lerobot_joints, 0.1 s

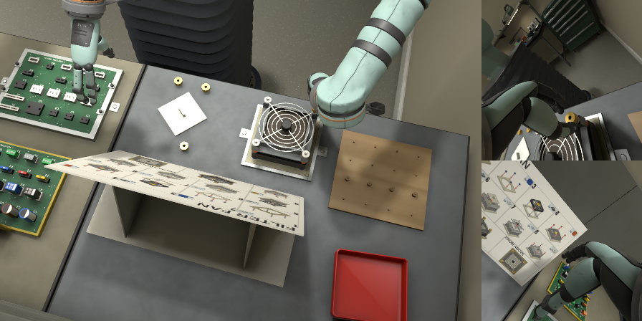R joints 121 25 -119 104 -126 59 -81, 462 15 244, 0 0 -100, 100 0 0, 81, tips 13 -10 103, 18 89 104, 3 90 105. L joints 43 72 -61 84 148 -118 -97, 338 405 108, 0 0 -100, 90 43 0, 24, tips 13 -21 104, 20 -58 105, 5 -58 105. Torso joints 376. Base. Camera 843 374 933, -38 -10 -92, -25 97 0
{"right_j1.pos": 121.3, "right_j2.pos": 25.2, "right_j3.pos": -118.8, "right_j4.pos": 104.3, "right_j5.pos": -126.2, "right_j6.pos": 59.1, "right_j7.pos": -80.6, "right_grip.pos": 100, "right_thumb_x.pos": 12.6, "right_thumb_y.pos": -10.3, "right_thumb_z.pos": 103.3, "right_index_x.pos": 17.8, "right_index_y.pos": 89.0, "right_index_z.pos": 104.3, "right_middle_x.pos": 3.4, "right_middle_y.pos": 89.6, "right_middle_z.pos": 105.3, "left_j1.pos": 43.1, "left_j2.pos": 72.4, "left_j3.pos": -60.8, "left_j4.pos": 84.4, "left_j5.pos": 147.6, "left_j6.pos": -118.1, "left_j7.pos": -97.3, "left_grip.pos": 30, "left_thumb_x.pos": 13.0, "left_thumb_y.pos": -20.8, "left_thumb_z.pos": 104.4, "left_index_x.pos": 20.3, "left_index_y.pos": -58.0, "left_index_z.pos": 105.2, "left_middle_x.pos": 5.4, "left_middle_y.pos": -57.9, "left_middle_z.pos": 105.3, "t1.pos": 376.0, "forward.pos": 0.0, "left.pos": 0.0, "turn_left.pos": 0.0}

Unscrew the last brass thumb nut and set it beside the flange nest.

{"right_j1.pos": 121.3, "right_j2.pos": 25.2, "right_j3.pos": -118.8, "right_j4.pos": 104.3, "right_j5.pos": -126.3, "right_j6.pos": 59.1, "right_j7.pos": -80.5, "right_grip.pos": 100, "right_thumb_x.pos": 12.6, "right_thumb_y.pos": -10.3, "right_thumb_z.pos": 103.3, "right_index_x.pos": 17.8, "right_index_y.pos": 89.0, "right_index_z.pos": 104.3, "right_middle_x.pos": 3.4, "right_middle_y.pos": 89.6, "right_middle_z.pos": 105.3, "left_j1.pos": 42.3, "left_j2.pos": 71.3, "left_j3.pos": -60.5, "left_j4.pos": 83.3, "left_j5.pos": 146.1, "left_j6.pos": -117.3, "left_j7.pos": -98.2, "left_grip.pos": 31, "left_thumb_x.pos": 12.3, "left_thumb_y.pos": -20.4, "left_thumb_z.pos": 104.4, "left_index_x.pos": 20.3, "left_index_y.pos": -57.9, "left_index_z.pos": 105.3, "left_middle_x.pos": 5.5, "left_middle_y.pos": -57.8, "left_middle_z.pos": 105.3, "t1.pos": 376.0, "forward.pos": 0.0, "left.pos": 0.0, "turn_left.pos": 0.0}
